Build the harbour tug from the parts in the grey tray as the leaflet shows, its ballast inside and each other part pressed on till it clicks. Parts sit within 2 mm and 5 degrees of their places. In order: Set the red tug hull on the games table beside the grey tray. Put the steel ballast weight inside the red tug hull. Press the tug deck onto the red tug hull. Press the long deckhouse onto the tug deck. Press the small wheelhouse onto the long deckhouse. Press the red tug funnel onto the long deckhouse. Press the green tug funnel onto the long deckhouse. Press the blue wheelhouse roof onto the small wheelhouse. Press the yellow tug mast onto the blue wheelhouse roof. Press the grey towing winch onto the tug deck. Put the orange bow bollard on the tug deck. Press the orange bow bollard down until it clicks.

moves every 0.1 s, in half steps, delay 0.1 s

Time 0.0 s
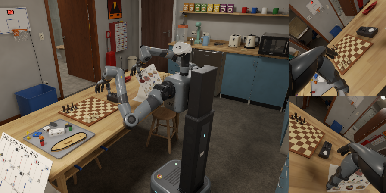C524 R482655694501600500430501571096t517487622i529606624m506607625r482607621e569620731 L427658614499600500570501428096t517513622i529394623m506393625r482393621e478676545

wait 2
Rr501490501
Rr504458495
Rr505437468
Rr504449449
Rr501477454
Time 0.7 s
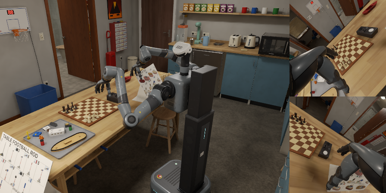C524 R482655694501600500430501571096t517487622i529606624m506607625r487550603e569620731 L427658614499600500570501428096t517513622i529394623m506393625r482393621e478676545

hold
hold
Rr500500498
R500496500 L500496500
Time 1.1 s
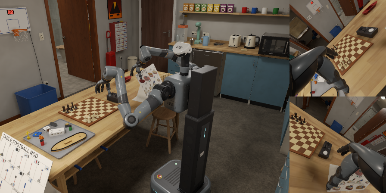C524 R482655694501600500430501571096t517487622i529606624m506607625r487540568e569620731 L427658614499600500570501428096t517513622i529394623m506393625r482393621e478676545

R500486500e500486500 L500486500e500486500
R500470500e500470500 L500470500e502470501
R502458501e500458500 L502458501e500458500
R503450499e501454498 L503450499e496454500
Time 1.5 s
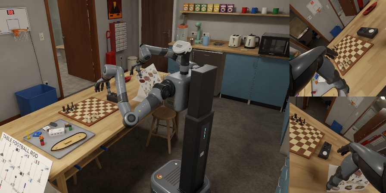C524 R481650694501600500430501571096t517487622i529606624m506607625r487540567e569615731 L427654614499600500570501428096t517513622i529394623m506393625r482393621e478671545

R500450500e501456498 L500450500e496454500
R500456500e500460500 L500456500e497458501
R500462500e500462500 L500462500e500462500
R500462500e500462500 L500460500e500462500
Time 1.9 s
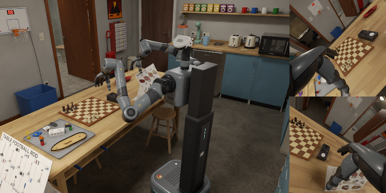C524 R482640694501600500430501571096t517487622i529606624m506607625r487540567e569605731 L427643614499600500570501428096t517513622i529394623m506393625r482393621e477661545

R500462500e500462500 L500460500e500460500
R500462500e500462500 L500462500e502462501
R500462500e500460500 L500464500e503462499
R500460500e500460500 L500460500e501460498
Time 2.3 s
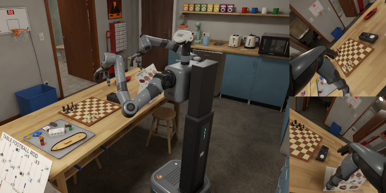C524 R482632694501600500430501571096t517487622i529606624m506607625r487540567e569597731 L427635614499600500570501428096t517513622i529394623m506393625r482393621e477652545

R502460501e500462500 L502460501e500462500
R502466501e501464503 L502466501e502466501
R500476500e501468503 L500476500e507472498
hold
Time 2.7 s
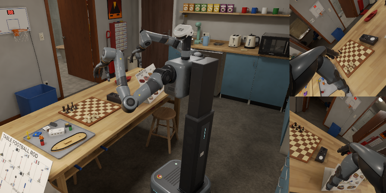C524 R482624694501600500430501571096t517487622i529606624m506607625r487540567e569589731 L427627614499600500570501428096t517513622i529394623m506393625r482393621e478645545

hold
R500500500 L500500500
hold
hold
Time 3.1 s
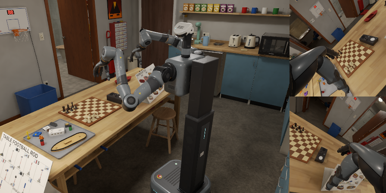C524 R481623694501600500430501571096t517487622i529606623m506607625r487540567e569588731 L427626614499600500570501428096t517513622i529394623m506393625r482393621e478645545

hold
B500500502
B500500507
B500500513
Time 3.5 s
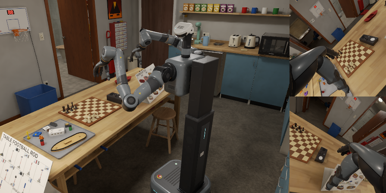C524 R481623694501600500429501571096t517487622i529606623m506607625r487540567e568588731 L427626613499600500570501429096t517513622i529394623m506393625r482393621e479645544

B500500519
B500500523
B500500528
L501500498 B500500532
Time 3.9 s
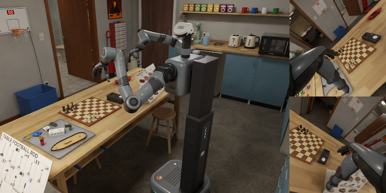C524 R476623687501600500425501566096t517487622i529606623m506607625r487540567e561588730 L428626603499600500575501434096t517513622i529394623m506393625r482393621e483645538

B500500537
R499500497 L501500498 B500500540
B500500545
B500500550
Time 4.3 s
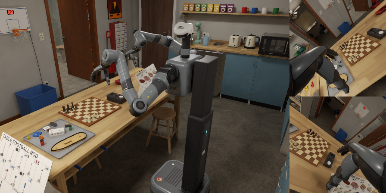C524 R468623674501600500417501556096t517487622i529606624m506607625r487540567e547588727 L430626585499600500582501443096t517513622i529394623m506393625r482393621e494645527

B500500554
L501498498 B500500557
B500500561
B500500565
